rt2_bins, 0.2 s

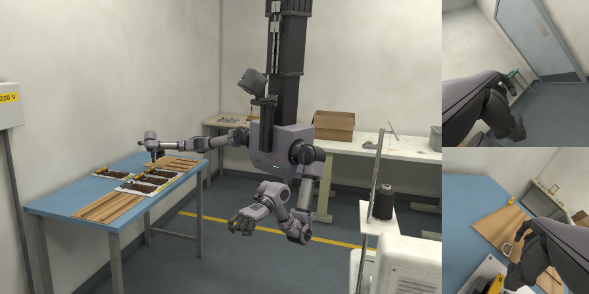R 258 -838 48, -2 -1 -100, -79 -62 2, 27, tips 15 17 109, 24 76 110, 5 43 74, -11 40 66, -27 37 60. L 548 301 131, 47 0 -88, -88 0 -47, 23, tips 15 -20 108, 23 -72 109, 5 -44 74, -11 -40 66, -27 -37 60. Base. Camera 1279 1089 773, -61 -74 -28, -78 63 1

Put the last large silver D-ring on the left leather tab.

0 117 121 127 127 127 108 181 128 128 128 128 128 128 128 128 128 128 128 128 128 128 128 128 128 128 128 128 128 193 128 128 128 128 128 128 128 128 128 128 128 128 128 128 128 128 128 128
